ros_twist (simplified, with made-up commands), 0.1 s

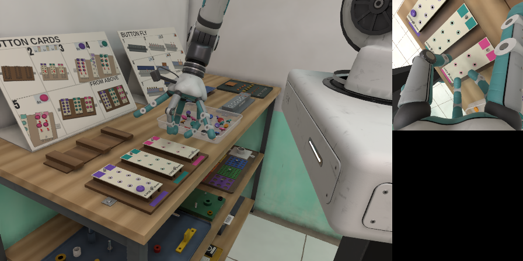R 384 -275 77, 15 40 -90, -32 -84 -43, 48, tips 0 -32 146, 110 -35 131, 19 26 147, -19 26 146, -113 -37 129. Base. Camera 264 410 393, 9 -91 -41, -99 -13 8

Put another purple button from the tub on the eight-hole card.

twist: {linear: {x: -0.003, y: -0.086, z: 0.000}, angular: {x: -0.04, y: 0.04, z: -0.71}}
gripper: {position: 0.049}
thumb: {thumb_x: 0.000, thumb_y: 0.000, thumb_z: 0.000}
index: {index_x: 0.000, index_y: 0.000, index_z: 0.000}
middle: {middle_x: 0.000, middle_y: 0.000, middle_z: 0.000}
ring: {ring_x: 0.000, ring_y: 0.000, ring_z: 0.000}
little: {little_x: 0.000, little_y: 0.000, little_z: 0.000}
cmd_vel: {linear: {x: 0.000, y: 0.000}, angular: {z: 0.00}}
